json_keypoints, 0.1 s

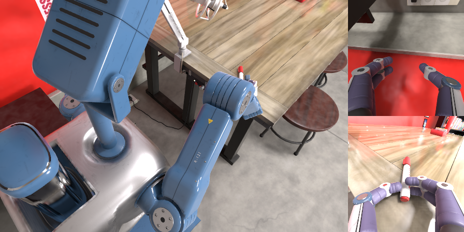R 716 -29 753, 74 56 -38, 65 -74 18, 8, tips 0 -16 130, 12 6 129, -12 13 131. L 566 738 505, 16 66 -74, -99 11 -12, 56, tips 0 37 145, 12 -36 147, -12 -36 147. Camera -26 -311 1491, 43 40 -81, 71 -70 3
{"right": {"points": [627.4, -95.9, 799.3, 706.5, -18.5, 750.8, 725.0, -39.3, 755.9], "thumb": [0.0, -16.0, 129.5], "index": [11.5, 6.2, 128.8], "middle": [-11.5, 12.7, 131.2]}, "left": {"points": [546.4, 659.5, 593.3, 528.5, 742.3, 500.1, 603.4, 734.2, 509.5], "thumb": [0.0, 37.2, 145.3], "index": [11.5, -35.8, 146.6], "middle": [-11.5, -35.8, 146.6]}}

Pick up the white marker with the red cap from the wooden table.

{"right": {"points": [628.3, -95.9, 798.7, 705.7, -16.6, 749.6, 727.1, -40.6, 755.5], "thumb": [0.0, -19.0, 129.5], "index": [11.5, 10.2, 128.7], "middle": [-11.5, 15.7, 131.2]}, "left": {"points": [546.5, 659.7, 592.9, 528.7, 742.4, 499.7, 603.6, 734.3, 509.1], "thumb": [0.0, 36.9, 145.9], "index": [11.5, -36.1, 146.7], "middle": [-11.5, -36.1, 146.7]}}
